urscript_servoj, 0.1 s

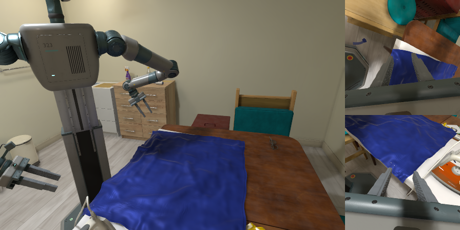R joints 41 60 -88 115 -88 21 -54, 410 -134 928, 11 78 -62, 99 -13 0, 59. L joints -24 65 -116 124 -45 -102 107, -164 470 910, 19 43 -88, 21 86 46, 50. Torso joints 917. Camera 1193 14 1446, -83 41 -36, 46 89 -4
servoj([0.7084, 1.0412, -1.5345, 2.0019, -1.5375, 0.3589, -0.9372]) # right
rq_move(138) # right
servoj([-0.4146, 1.1411, -2.0162, 2.1584, -0.7854, -1.7834, 1.8619]) # left
rq_move(155) # left
set_torso([0.917])

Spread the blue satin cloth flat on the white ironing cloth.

servoj([0.7105, 1.0465, -1.5291, 2.0016, -1.4951, 0.3698, -0.9777]) # right
